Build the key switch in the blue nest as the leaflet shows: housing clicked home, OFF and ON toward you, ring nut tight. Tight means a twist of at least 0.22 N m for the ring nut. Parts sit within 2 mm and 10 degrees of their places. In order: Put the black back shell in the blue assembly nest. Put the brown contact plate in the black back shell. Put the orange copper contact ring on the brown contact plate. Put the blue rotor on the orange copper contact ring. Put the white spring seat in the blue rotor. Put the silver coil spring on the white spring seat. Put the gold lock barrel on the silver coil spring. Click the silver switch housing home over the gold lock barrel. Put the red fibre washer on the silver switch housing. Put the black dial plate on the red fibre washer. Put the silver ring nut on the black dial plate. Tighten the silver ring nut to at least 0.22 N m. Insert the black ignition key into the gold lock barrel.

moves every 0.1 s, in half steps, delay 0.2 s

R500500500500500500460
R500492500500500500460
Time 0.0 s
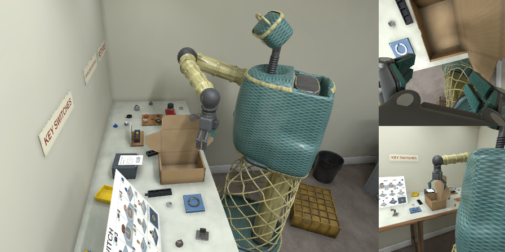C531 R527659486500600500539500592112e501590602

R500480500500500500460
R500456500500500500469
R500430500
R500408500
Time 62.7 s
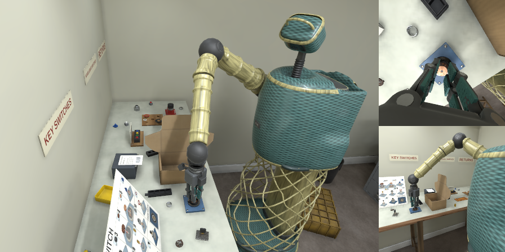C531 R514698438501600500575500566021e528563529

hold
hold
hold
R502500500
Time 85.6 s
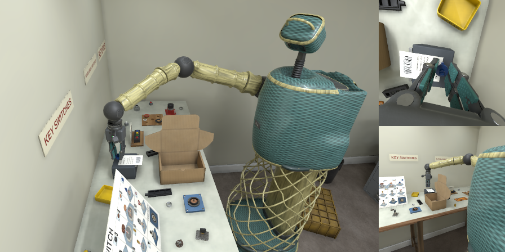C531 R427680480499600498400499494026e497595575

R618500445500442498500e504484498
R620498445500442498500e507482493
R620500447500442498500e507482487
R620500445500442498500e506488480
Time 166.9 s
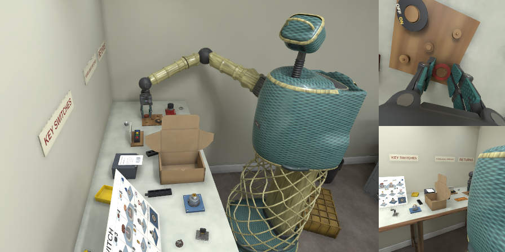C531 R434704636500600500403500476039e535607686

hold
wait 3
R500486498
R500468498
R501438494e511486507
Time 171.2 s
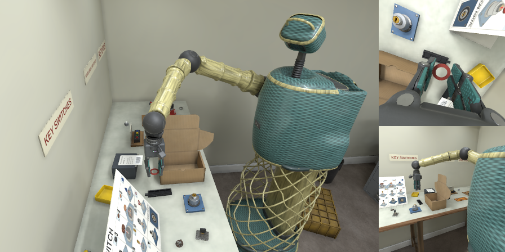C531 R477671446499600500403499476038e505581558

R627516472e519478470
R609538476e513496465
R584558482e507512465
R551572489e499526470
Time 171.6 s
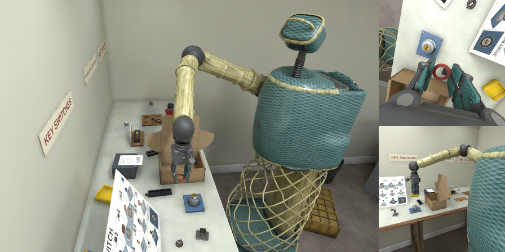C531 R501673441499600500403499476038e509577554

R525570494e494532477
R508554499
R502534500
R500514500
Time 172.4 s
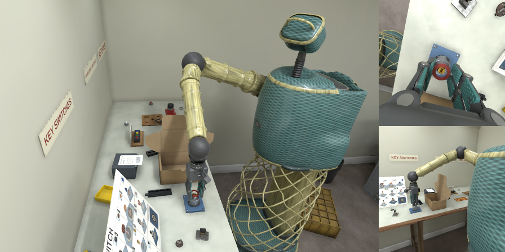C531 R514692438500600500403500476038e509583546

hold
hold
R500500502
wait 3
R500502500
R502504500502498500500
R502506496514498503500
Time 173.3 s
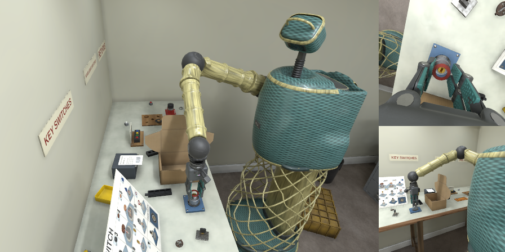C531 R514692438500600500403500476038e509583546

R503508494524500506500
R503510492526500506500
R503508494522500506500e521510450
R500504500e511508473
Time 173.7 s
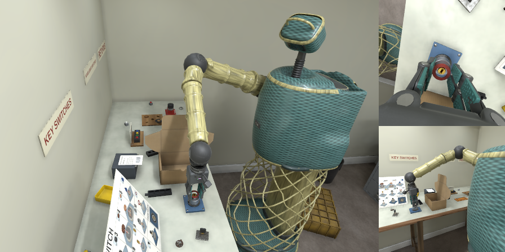C531 R515693437497599511403500476038e511583540

R500502504
R497500506
R499500506496500500500
R500502504488500497500
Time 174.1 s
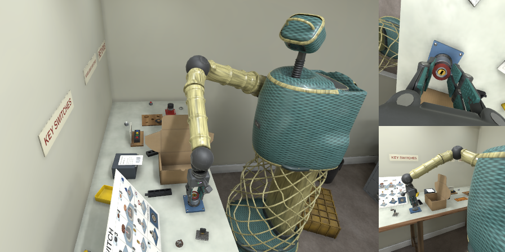C531 R515694438495598518403500476038e514584534

R500504502480500494500
R498506502476500494500
R500508502478500494500
R500508502486500497500
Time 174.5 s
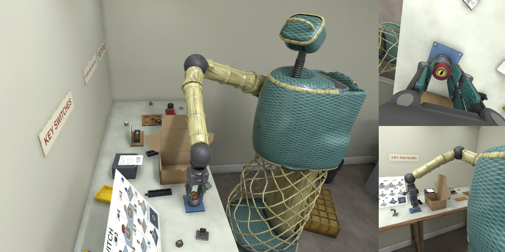C531 R514695438498600506403500476038e510584541

R500506500
R500504498
R502502500500500500510
R500500500500500500509
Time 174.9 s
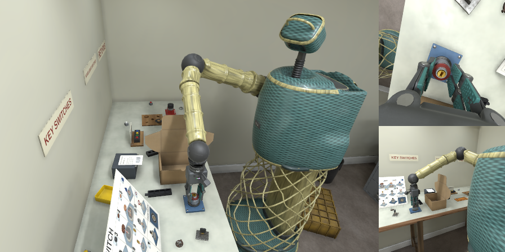C531 R514696438500600500403500476038e508585545

hold
hold
hold
hold
R502486500e497500506
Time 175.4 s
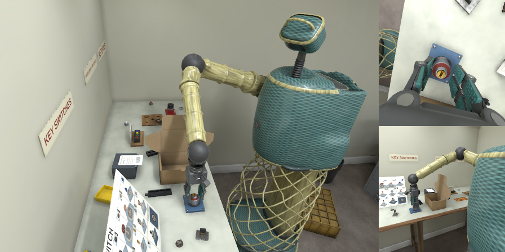C531 R514697438500600500403500476048e508585545

R502468500500500500533
R500442500
R500416500e510458519
R500390500e512450525
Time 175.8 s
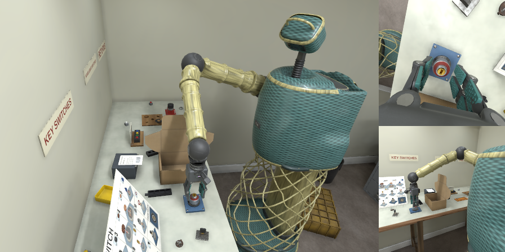C531 R514692438500600500403500476061e508584546

R500374502e516444526
R500368500e520440524
R502368500e522444522
R500368502e524446522
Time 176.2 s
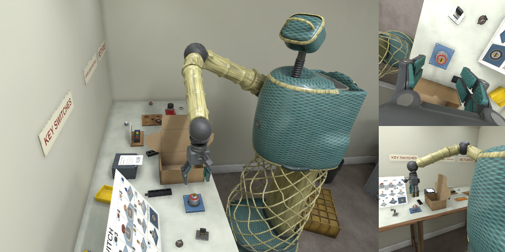C531 R514664438500600500403499475081e512570552

R497370508e524448522
R492372521e521448532
R486378537e518452548
R480402562e510460567
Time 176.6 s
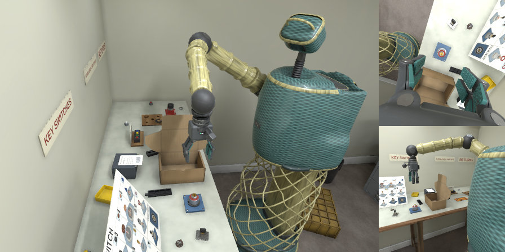C531 R514636440500600500403499475080e517558558

R474428586e502470587
R466460607e494482604
R460484621e489494615
R458496629e490502622
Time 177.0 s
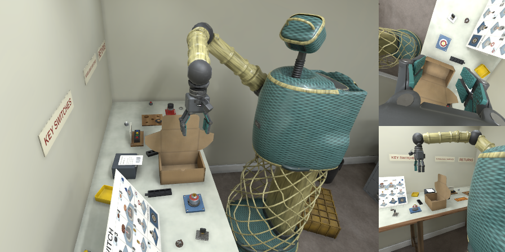C531 R508619457499600499403499475080e518551577

R460500629e494506622
R460502629e501510619
R460502627e505514617
R460502627e509518615
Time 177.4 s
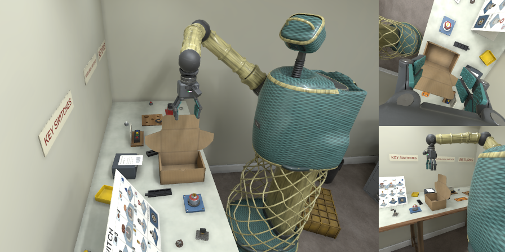C531 R500619485500600499403499475080e517552603

R460502627e513520614
R460502625e518522608
R463502617e521524600
R468502599e520522582
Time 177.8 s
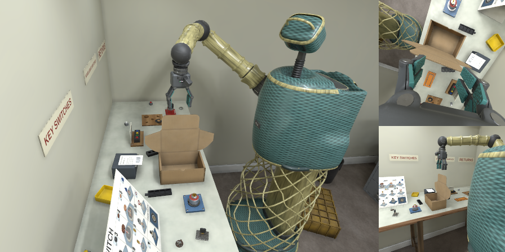C531 R491619512500600499403499475080e520556628

R474502580e516518562
R483502553e512512539
R489502529e506508521
R495500512
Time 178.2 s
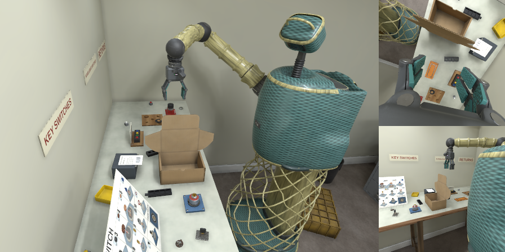C531 R486619530500600499403500475080e524561643

hold
R500500500
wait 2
Re515472491
Re530448485
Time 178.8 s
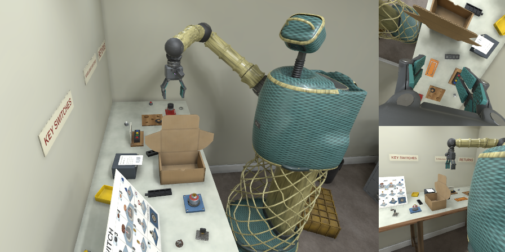C531 R485619531500600500403500475080e524561645

Re538438482
Re538438478
Re540438476
R500500500e541440472
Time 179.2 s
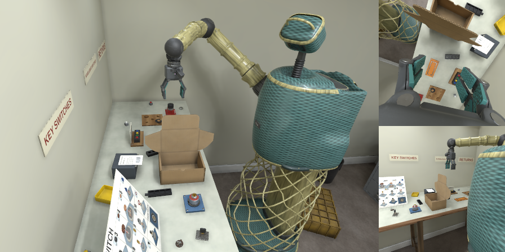C531 R485619531500600500403500475080e531549641

Re541442470
Re543442466
Re544444462
Re544446460
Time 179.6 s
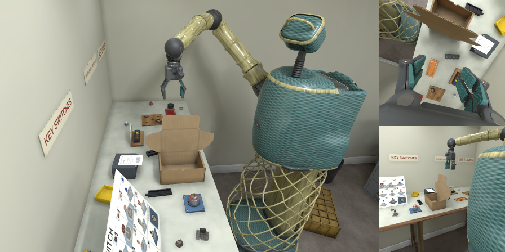C531 R485619531500600500403500475080e540536635

Re542448456
Re545450454
Re545452450
Re543456450
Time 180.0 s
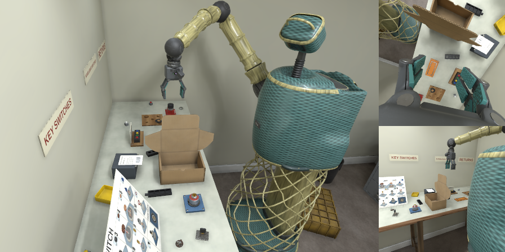C531 R485619531500600500403500475080e550525626

R500498500
Re511490485
hold
hold
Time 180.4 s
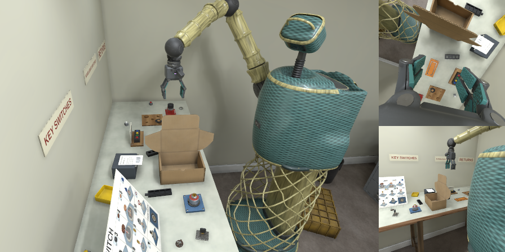C531 R485619531500600500403500475080e556519619

hold
R497508510
R494520524
R485536547
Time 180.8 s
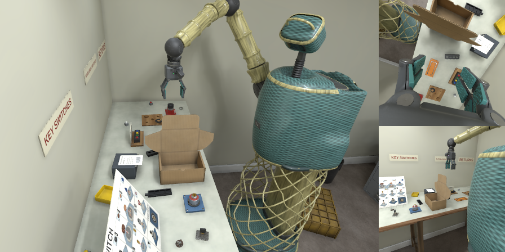C531 R485619531500600500403500475080e556519619

R480550566
R474566584
R469576595
R468580601502502500500e480536558
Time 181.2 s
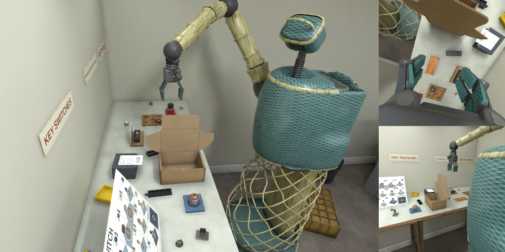C531 R482628543500600500403500475080e554523627

R468580601e480540558
R468578601
R468580601
R468580601
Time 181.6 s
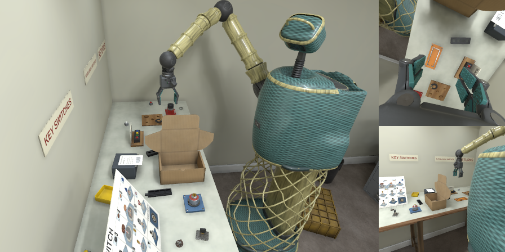C531 R476643562500600500403500476080e550529637

R468580599e483546553
R468578599
R468578601
R468580599
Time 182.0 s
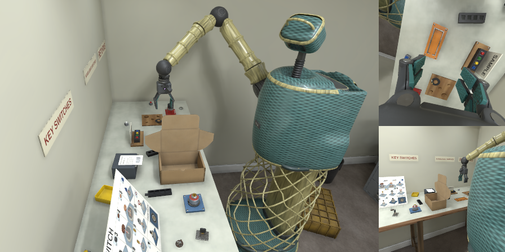C531 R468663586501600500403500476080e546542652

R469580597e484554547
R471580592
R474580582
R480574558
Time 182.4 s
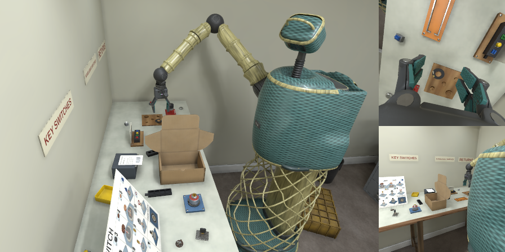C531 R461681608501600500403501476080e542553662

R489562533
R495544514
R500528502e488516501
R500514498
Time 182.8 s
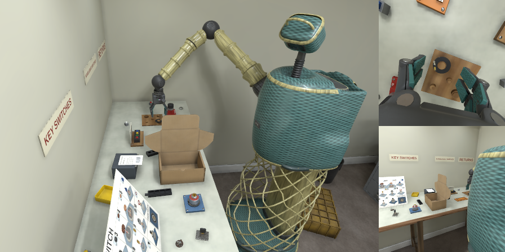C531 R458695619501600500403501476081e538560664

hold
hold
hold
hold
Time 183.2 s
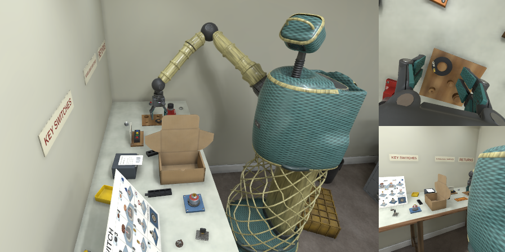C531 R458699619500600500403500476081e537562664

hold
R502512496500498500484
R503524494
R503530494500500500500
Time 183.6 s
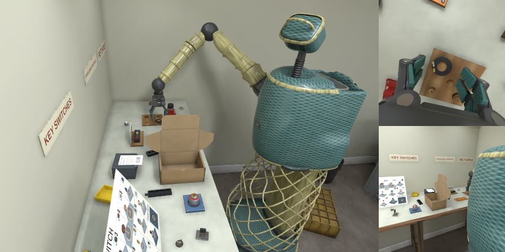C531 R458700619500600500403500476079e536563664

R502526498
hold
R500502498
R500500498500500500483
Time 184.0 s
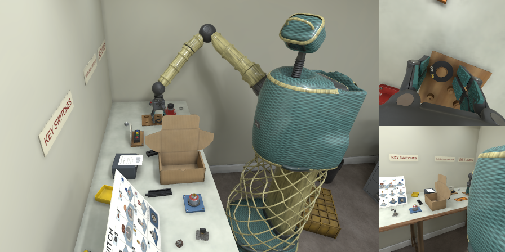C531 R458705618500600500403500476065e534564663

hold
hold
R502498500500500500496
hold
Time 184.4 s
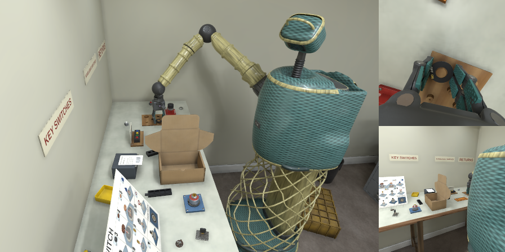C531 R458705618500600500403500476050e533565662

hold
hold
R500486498
R500470498
R499442492
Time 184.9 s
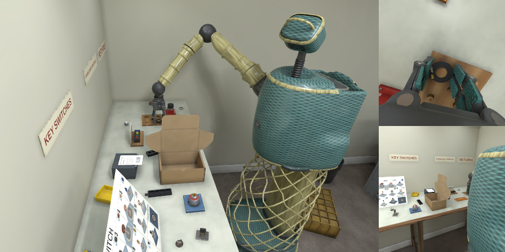C531 R458705618500600500403500476049e534565663

R498420482500502500500e528466503
R494412459e521462488
R490420433e505462466
R483442404502502500500e479468442
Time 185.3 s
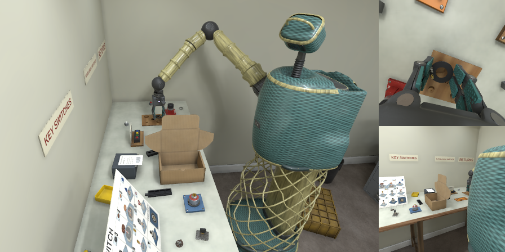C531 R457691616500600500403500477049e539557662

R477466381e461478424
R476488373500502500500
R476498369498502500500
R478500369498504500500
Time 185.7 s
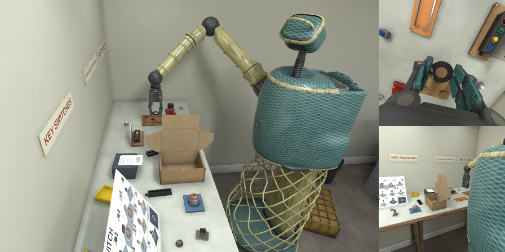C531 R453680594500600501403500478049e532552646

R476500369
R476500369e457510407
R476500369498502502500e460514410
R476500371498504502500e463516406
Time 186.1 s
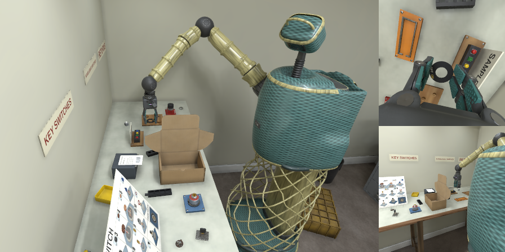C531 R448680567501600501402501480049e522552625

R476498369e465518402
R476500367498502500500e469522401
R476500369500504500500e471526401
R476500371
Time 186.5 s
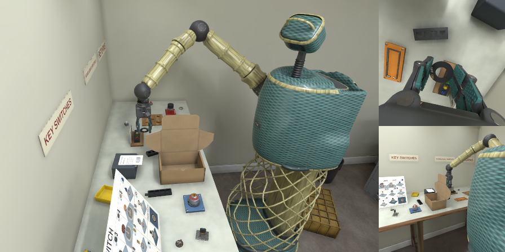C531 R443680539500600500402501482049e514556604

R476500371498502502500
R476502369498504502500
R476500369
R478500369500502502500
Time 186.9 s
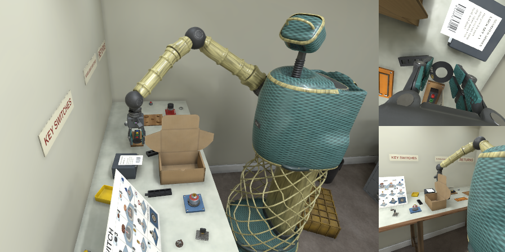C531 R439680514501600501401501484049e510561587

R484500370500502502500e493550401
R498500371498504502500
R518500375
R547498386500502502500
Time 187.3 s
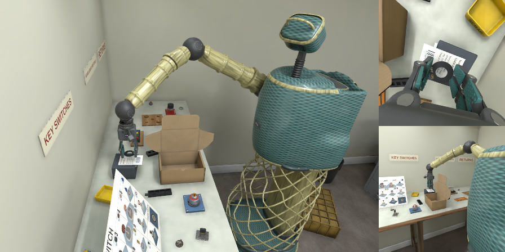C531 R434680486501600501401501486049e508571564

R576498399500502502500
R600498421500504502500
R616500443e535456473
R624498460498502498500e536448485
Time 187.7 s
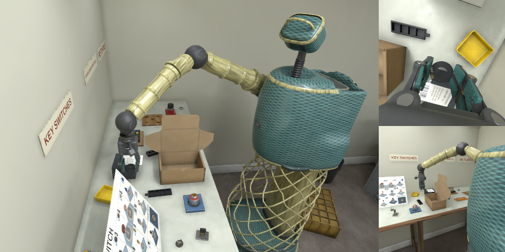C531 R446680459500600500401500488049e515572544

R626498468498502498500e540446484
R628498468500504498500e546446476
R630500466e549452471
R628500468500502498500e549456471
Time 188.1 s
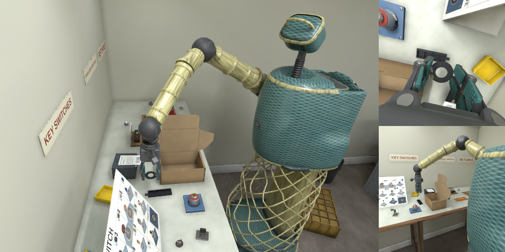C531 R472680450499600500400499490049e524560539

R625504470500502498500e549462467
R617512471e533478475
R605524472500502498500e512500483
R576540481e489522491
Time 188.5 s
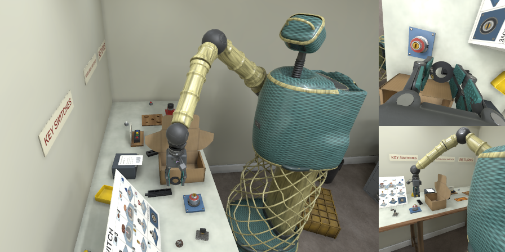C531 R500681442500600500400500492049e534552532

R545548488e479532492
R521542494e476532496
R506528499e482524500
R500514500e488514503
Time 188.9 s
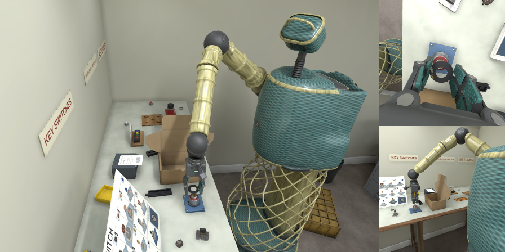C531 R514689439500600500400500493049e531557530

Re496504502
R500500500
hold
hold
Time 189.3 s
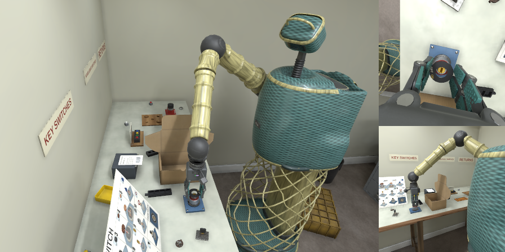C531 R514692439500600500400500493049e530559530

hold
Re489506509
Re472520521
Re461532530
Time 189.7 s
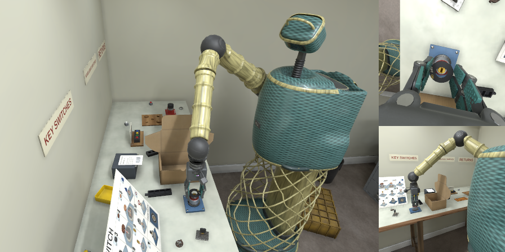C531 R514692438500600500400500493049e529560531

Re457538534
Re457540534
Re459542532
Re459548530
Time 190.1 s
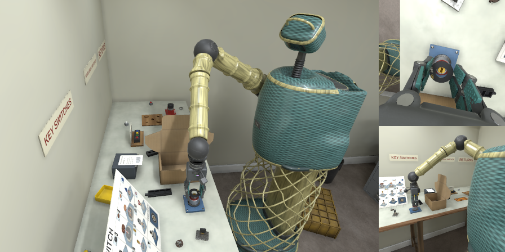C531 R514692439500600500400500493049e520567537

R500500500e461550530
Re461554530
Re463556529
Re470550523
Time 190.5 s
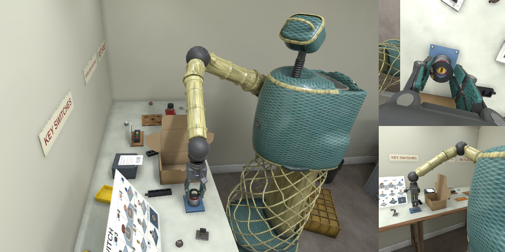C531 R514692439500600500400500493049e514575542

R500502498500494500500
R503504494504490500500
R503506492516494504500e512508463
R503508492526498504500
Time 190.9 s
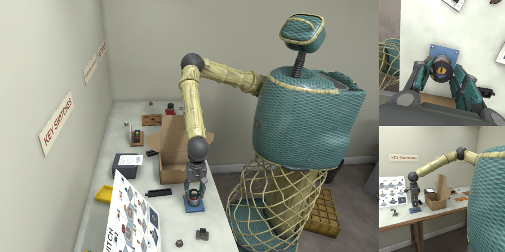C531 R514693438500600501401501489049e508585546

R503510494526500502500
R502508496520500502500
R502504500
R500500504
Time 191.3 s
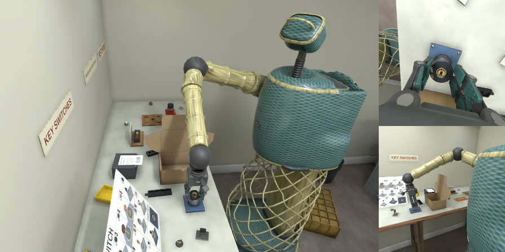C531 R515695437499598518401501489049e512587535

R499500506498500500500
R499502506494500499500
R500504504486500499500
R500504502478500498500
